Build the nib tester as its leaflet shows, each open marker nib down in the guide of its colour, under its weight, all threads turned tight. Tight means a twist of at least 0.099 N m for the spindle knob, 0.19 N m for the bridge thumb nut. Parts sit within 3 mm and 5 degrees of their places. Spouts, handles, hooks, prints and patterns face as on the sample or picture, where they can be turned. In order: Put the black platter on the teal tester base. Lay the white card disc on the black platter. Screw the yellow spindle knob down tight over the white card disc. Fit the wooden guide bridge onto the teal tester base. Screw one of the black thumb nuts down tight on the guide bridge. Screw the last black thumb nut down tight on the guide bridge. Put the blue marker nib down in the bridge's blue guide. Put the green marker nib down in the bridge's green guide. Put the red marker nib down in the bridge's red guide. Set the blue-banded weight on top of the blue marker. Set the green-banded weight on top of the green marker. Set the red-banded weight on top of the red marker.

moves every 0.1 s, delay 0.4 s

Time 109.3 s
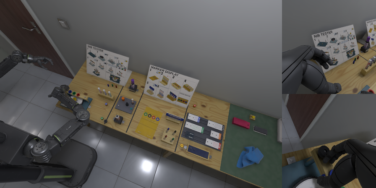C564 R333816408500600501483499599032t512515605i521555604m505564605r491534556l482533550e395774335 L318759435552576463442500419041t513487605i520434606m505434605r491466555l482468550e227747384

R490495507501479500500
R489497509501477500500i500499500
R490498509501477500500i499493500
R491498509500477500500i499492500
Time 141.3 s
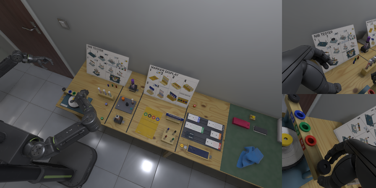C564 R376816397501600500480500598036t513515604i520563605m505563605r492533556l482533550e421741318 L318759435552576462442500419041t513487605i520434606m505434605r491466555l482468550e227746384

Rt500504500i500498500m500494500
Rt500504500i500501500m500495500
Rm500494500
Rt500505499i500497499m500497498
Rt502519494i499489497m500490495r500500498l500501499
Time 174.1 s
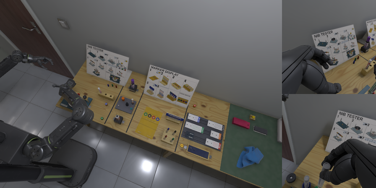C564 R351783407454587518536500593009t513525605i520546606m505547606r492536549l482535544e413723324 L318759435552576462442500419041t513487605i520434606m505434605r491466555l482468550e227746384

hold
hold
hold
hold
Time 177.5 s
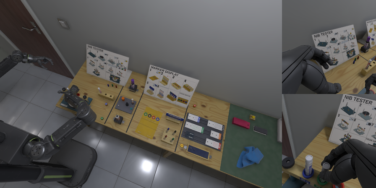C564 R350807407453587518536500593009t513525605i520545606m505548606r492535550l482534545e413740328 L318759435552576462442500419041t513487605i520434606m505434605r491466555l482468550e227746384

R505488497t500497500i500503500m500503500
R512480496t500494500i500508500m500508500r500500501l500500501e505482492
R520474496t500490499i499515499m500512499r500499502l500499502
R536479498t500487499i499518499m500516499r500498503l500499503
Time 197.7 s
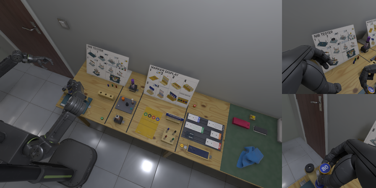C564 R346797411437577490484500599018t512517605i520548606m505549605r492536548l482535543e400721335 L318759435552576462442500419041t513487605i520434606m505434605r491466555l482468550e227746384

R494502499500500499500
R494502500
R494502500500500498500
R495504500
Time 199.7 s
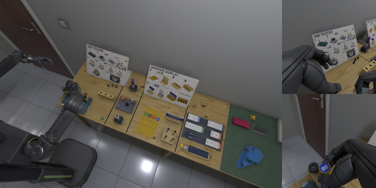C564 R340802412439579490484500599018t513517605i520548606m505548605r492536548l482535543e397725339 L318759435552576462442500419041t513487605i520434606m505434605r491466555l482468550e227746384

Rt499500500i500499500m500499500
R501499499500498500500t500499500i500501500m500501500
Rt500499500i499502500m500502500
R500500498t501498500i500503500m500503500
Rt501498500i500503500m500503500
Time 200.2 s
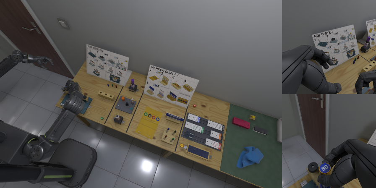C564 R340802412439579490484500599019t513516605i520548606m505549605r492536548l482535543e397725339 L318759435552576462442500419041t513487605i520434606m505434605r491466555l482468550e227746384

Rt500495500i500511500m500511500r500500501l500500501
Rt500498500i500511500r500497503l500499503
Rt499501500r500498504
Rt500504500r500499502l501498503
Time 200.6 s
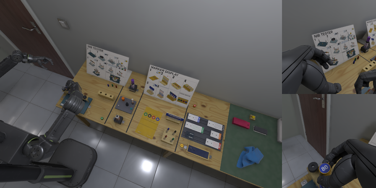C564 R340802412439579489482500598024t513514605i520550606m505551605r492536548l482535543e397725339 L318759435552576462442500419041t513487605i520434606m505434605r491466555l482468550e227746384

R502497499t499500500i500505500m500505500r500500502l501499503
R504492499t500493500i500510500m500510500r500500502
R509485499t500490500i500512500m500512500
R516477498r500500502l500500501
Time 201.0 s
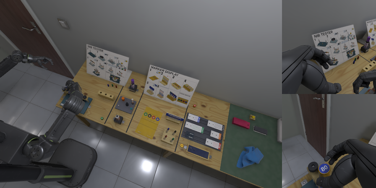C564 R340802412439579489482500598035t513514605i520561606m505561605r492534551l482533546e397725339 L318759435552576462442500419041t513487605i520434606m505434605r491466555l482468550e227746384

R526475491l500500501
R538480480501500498500r500500502l500500501
R547488469501500496500l500500501
R553494462501500495500e535490463
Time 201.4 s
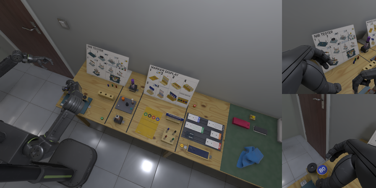C564 R343799412439579489483500598054t513506605i520572606m505572605r492534554l482533549e397722337 L318759435552576462442500419041t513487605i520434606m505434605r491466555l482468550e227746384

R555499458501500495500e539497458
R555504457501500495500e541506455
R554510457500500495500e539513455
R553516458500500495500e536519455
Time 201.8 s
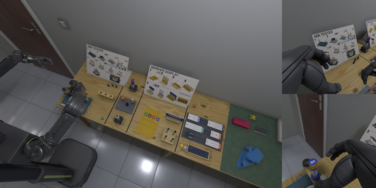C564 R357794404442581490483500599057t513504605i520574606m505574605r492534555l482533550e406715328 L318759435552576462442500419041t513487605i520434606m505434605r491466555l482468550e227746384

R552522460500500495500e532524457
R550527462501500495500e528527459
R548532463500500496500e523529463
R546535464500500496500e519531466
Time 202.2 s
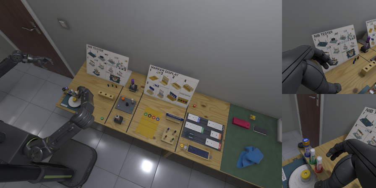C564 R375796390447584491483500599057t513504605i520574606m505574605r492534555l482533550e419718312 L318759435552576462442500419041t513487605i520434606m505434605r491466555l482468550e227746384

R544538465500500496500e517536464
R542540467501500495500e514540466
R541542467501500495500e511542467
R540543468501500496500
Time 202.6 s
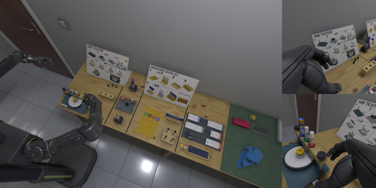C564 R391806378451587492484500599057t513504605i520574606m505574605r492534555l482533550e428727298 L318759435552576462442500419041t513487605i520434606m505434605r491466555l482468550e227746384

R538541470500501496500
R533536474
R526528479500500497500e500522488
R518519485
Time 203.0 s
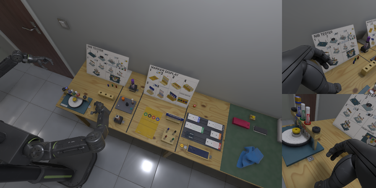C564 R406820367455589493483499599057t513504605i520574606m505574605r492534555l482533550e432741286 L318759435552577462442500419041t513487605i520434606m505434605r491466555l482468550e227746384

R511511490501500498500
hold
hold
hold
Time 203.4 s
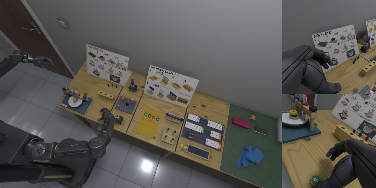C564 R416831359457590493484500599057t513504605i520574606m505574605r492534555l482533550e433748281 L319759435552576462442500419041t513487605i520434606m505434605r491466555l482468550e227746384

hold
hold
hold
R498500500
hold
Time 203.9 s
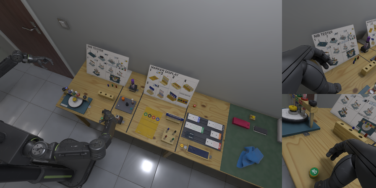C564 R417832358458591494484499599057t513504605i520574606m505574605r492534555l482533550e432749280 L318759435552577462442500419041t513487605i520434606m505434605r491466555l482468550e227746384

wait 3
R496504498t500504500i500497500m500495500
R493510497499500500500
R490515497t500504500m500495500
R490517497499501500500t500504500i500497500m500495500
R490518497t500504500i500497500m500495500
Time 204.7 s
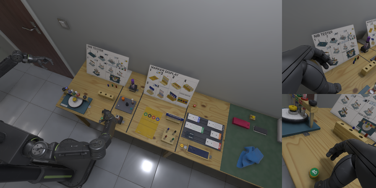C564 R417833358458591494484499599057t513504605i520574606m505574605r492534555l482533550e432749280 L318759435552577462442500419041t513487605i520434606m505434605r491466555l482468550e227746384

R491517497t500504500i500497500m500495500
R493513498t500504500i500496500m500495500
R494510498t500504500i500495500m500495500
R496506499t500504500m500495500
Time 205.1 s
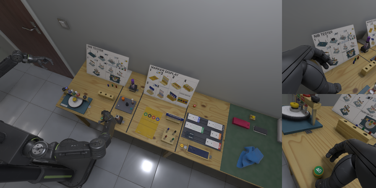C564 R414838358458590493484501599047t513509605i520570606m505567605r492534555l482533550e432752282 L318759435552577462442500419041t513487605i520434606m505434605r491466555l482468550e227746384

Rt500504500i500494500m500495500
Rt499504500i500494500m500495500
Rt499505499i500494499m500495500
Rt500505500i500493500m500495500
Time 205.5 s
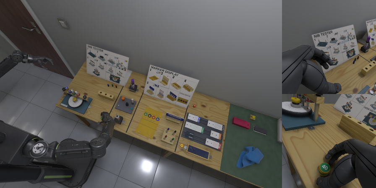C564 R412843357458591493485501599037t513514605i520565606m505561605r492534555l482533550e432754283 L318759435552577462442500419041t513487605i520434606m505434605r491466555l482468550e227746384

Rt500505500i500494500m500495500
Ri500495500m500495500
Rt500505500i500494500m500495500
Rt500500499i500494500m500501500
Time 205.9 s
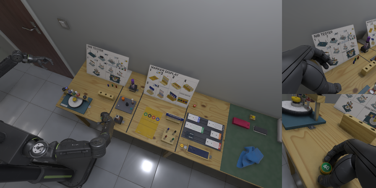C564 R411843357458591493485500599026t512519604i520558605m505556605r492534555l482533550e432754283 L318759435552576462442500419041t513487605i520434606m505434605r491466555l482468550e227746384

Rt500503499i500498499m500499499
Rt501508498i500498499m499497499r500500499l500500499
Rt501511498i499498498m499496499r500500497l501500498
hold
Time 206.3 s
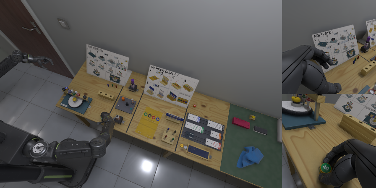C564 R411843357458591493485500599020t513521605i520553606m506553605r492534555l482533550e432754283 L318759435552576462442500419041t513487605i520434606m505434605r491466555l482468550e227746384

Rt501508499i499496499l501500498
R500497499r500500498l500500498
R500493499r500500498l500500498
R499484500
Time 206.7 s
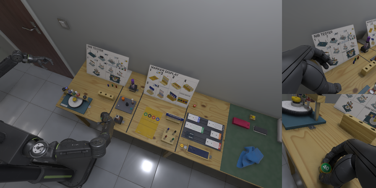C564 R411843357458591493485500599018t513522604i520553605m505553605r492534554l482533549e432754283 L318759435552576462442500419041t513487605i520434606m505434605r491466555l482468550e227746384

R497474503t500505499m500497499r500500498l500501498
R491466510r499501499l500501499
R484461521i500496499e501483507
R477459531t500506498
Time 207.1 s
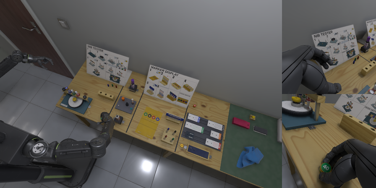C564 R411842357458591493485501599018t513522605i520553606m505553605r492534551l482533546e432753282 L319759435552576462442500419041t513487605i520434606m505434605r491466555l482468550e227746384

R472458539t500507498r500501499
R469458542t500508498m500496499l500501499
R468458543
R467459543i499496498r500501499
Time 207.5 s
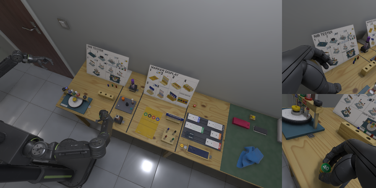C564 R408831362458591493485500599018t513522605i520552606m505553605r491534550l482534545e432747283 L318759435552577463442500419041t513487605i520434606m505434605r491466555l482468550e227746384

R467459543t501507499i499496499m500497499
R465460543t501506499i499497499
R463462542r500500501
R459465541r500499501l500499501
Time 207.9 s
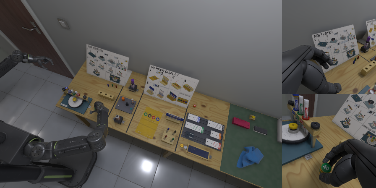C564 R399817376458591493485501599018t512522604i520552606m505553605r492535549l482535545e430738295 L318759435552577462442500419041t513487605i520434606m505434605r491466555l482468550e227746384

R455469539
R450475536
R446482532
R447490526
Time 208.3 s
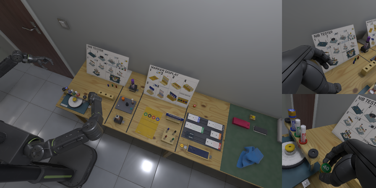C564 R387804391458591493484501599018t512522605i520552605m505553605r492536549l482535544e424729309 L318759435552577462442500419041t513487605i520434606m505434605r491466555l482468550e227746384

R451497518t500507499i499496499
R461502511t501508498l501501499
R472504505t500507499r500501499
R483503502t500506499i500497499
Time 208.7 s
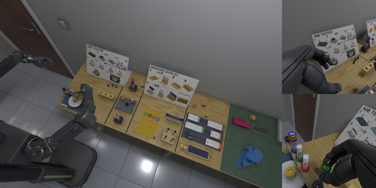C564 R370797403458591492484501599018t513522605i520552605m505553605r492535550l482534545e412720323 L318759435552577462442500419041t513487605i520434606m505434605r491466555l482468550e227746384

hold
Rr500500501l500499501
Ri499497499
hold
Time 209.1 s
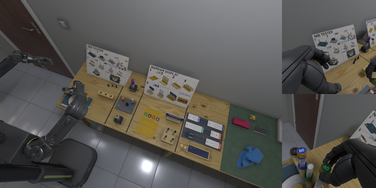C564 R358797408458591493484501599018t512522605i520553606m505553606r492535549l482535545e404717330 L318759435552576462442500419041t513487605i520434606m505434605r491466555l482468550e227746384

hold
hold
hold
R501499498
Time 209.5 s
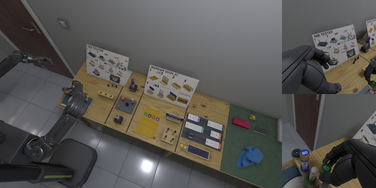C564 R356798408458591493485501599018t512522605i520552605m505553606r492535550l482534545e403717330 L318759435552576462442500419041t513487605i520434606m505434605r491466555l482468550e227746384

hold
R501499498
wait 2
R499499498
R497500498501500499500
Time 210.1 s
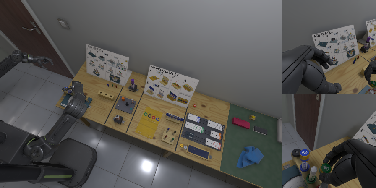C564 R357798408458591493485501599019t512522605i520552605m505553606r492535550l482534545e404717330 L318759435552576462442500419041t513487605i520434606m505434605r491466555l482468550e227746384

R496500498
R494500498502500499500
R494500497502500499500e493495505
R493501497502500499500
R494501497502500498500
R494502497
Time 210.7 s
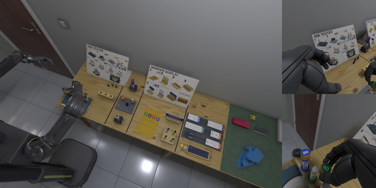C564 R356798408459591494485500599019t512522605i520552605m505553606r492535550l482534545e403716331 L318759435552576462442500419041t513487605i520434606m505434605r491466555l482468550e227746384

R494501497
R493501497501500499500
R494501497502500499500
R495502497
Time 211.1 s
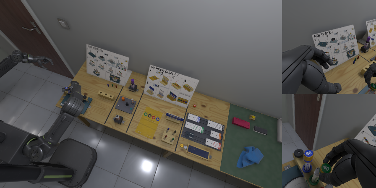C564 R353798407461592496484498599019t512522605i520552605m505553606r492535550l482534545e400714332 L318759435552576462442500419041t513487605i520434606m505434605r491466555l482468550e227746384

R496503498502500499500
R498505499
R499506499
R500506499
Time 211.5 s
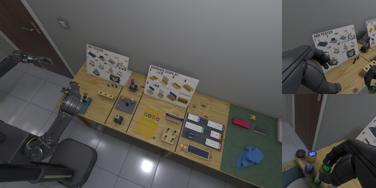C564 R351799407462592497485497599019t512522605i520552605m505553606r492535550l482534545e399713333 L318759435552576462442500419041t513487605i520434606m505434605r491466555l482468550e227746384

R500505498
R500505498
R499504499
R497503500
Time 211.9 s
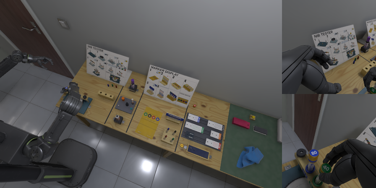C564 R351801407462593498484496599019t512522605i520552605m505553606r492535550l482534545e398714334 L318759435552576462442500419041t513487605i520434606m505434605r491466555l482468550e227746384

R496501501
hold
hold
R501499499
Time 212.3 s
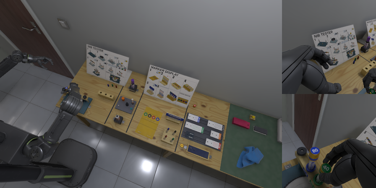C564 R350803407462593498484496599019t512522605i520552605m505553606r492535550l482534545e398715334 L318759435552576462442500419041t513487605i520434606m505434605r491466555l482468550e227746384

R502499498
hold
hold
hold
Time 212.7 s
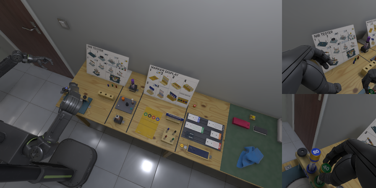C564 R349803407462593498484496599019t512522605i520552605m505553605r492535550l482534545e397716335 L318759435552576462442500419041t513487605i520434606m505434605r491466555l482468550e227746384

hold
R500500499500499500500t501503499i500499499m500498499
Rt501500500i500499500m500499500
R500500499500498500500t500499500i500501500m500501500
Rt499498500i500502500m500502500
Rt499498500i500503500m500503500
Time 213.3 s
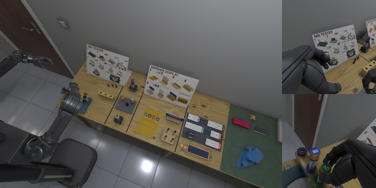C564 R350803407462593498484496599019t512522605i520552605m505553605r492535550l482534545e398716335 L318759435552576462442500419041t513487605i520434606m505434605r491466555l482468550e227746384

Rt500497500i500503500m500504500
Rt500496500i500507500m500508500r500500502l500500501
Rt500498500m500506500r500498503
Rr500499504l500500501
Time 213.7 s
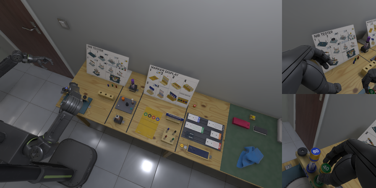C564 R350803407462593497483496598022t512520605i520554605m505554605r492535550l482534545e398716335 L318759435552576462442500419041t513487605i520434606m505434605r491466555l482468550e227746384

Rr500499503l500500501
R501498498l500500501
Rr500500502l500500501
R502495499r500500501l500500501
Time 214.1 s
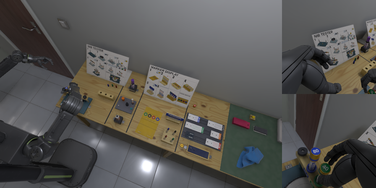C564 R350803407462593497483496598032t512516605i520560605m505561606r492534552l482534546e398716335 L318759435552576462442500419041t513487605i520434606m505434605r491466555l482468550e227746384

R502492499l500500501
R505485499l500500501
R509478499l501499502e501486492
R519478497500502502500
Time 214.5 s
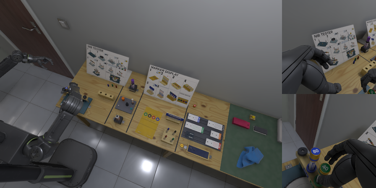C564 R350803407462593497483496598032t512517605i520561605m505561606r492534555l482534547e398716334 L318759435552576462442500419041t513487605i520434606m505434605r491466555l482468550e227746384

R532488496499505506500l500500501
R544501493498509511500l500500501
R554513492498511513500
R558519490497512514500
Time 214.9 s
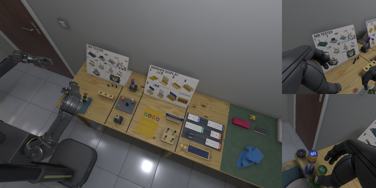C564 R352798407462593497483496598032t512517605i520561605m505561606r492534555l482533549e399712332 L318759435552576462442500419041t513487605i520434606m505434605r491466555l482468550e227746384

R558522490498512514500
R553520490498512513500
R545518491498511512500
R535513493498508509500
